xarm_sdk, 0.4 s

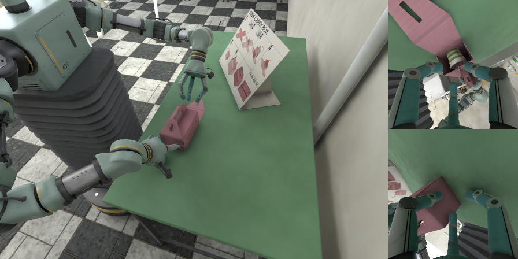R 474 -214 841, 19 63 -75, -94 -11 -33, 52, tips 0 -34 146, 30 17 147, -29 17 146. L 533 10 897, -17 -68 -71, 96 -28 4, 47, tips 0 33 146, 26 -16 146, -27 -15 146. Base. Camera 657 -609 1438, -12 64 -76, 99 12 -6
right.set_servo_cartesian([473.8, -213.5, 841.2, -156.3, 34.9, -69.2])
right.set_gripper_position(310)
right.move_thumb(0.0, -33.9, 146.3)
right.move_index(29.7, 16.9, 146.8)
right.move_middle(-29.3, 16.6, 146.3)
left.set_servo_cartesian([532.9, 10.1, 897.2, 176.6, 44.5, 71.2])
left.set_gripper_position(284)
left.move_thumb(0.0, 33.2, 146.1)
left.move_index(26.3, -15.8, 145.9)
left.move_middle(-27.4, -15.0, 146.0)
base.move(0.0, 0.0, 0.0)

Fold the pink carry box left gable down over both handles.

right.set_servo_cartesian([473.5, -213.5, 840.6, -156.4, 34.8, -69.3])
right.move_thumb(0.0, -34.2, 146.9)
right.move_index(30.2, 17.1, 146.5)
right.move_middle(-28.8, 17.1, 146.9)
left.set_servo_cartesian([552.8, 65.4, 880.2, 165.3, 40.5, 52.1])
left.set_gripper_position(306)
left.move_thumb(0.0, 33.5, 146.1)
left.move_index(29.3, -17.2, 146.5)
left.move_middle(-29.3, -16.4, 146.6)
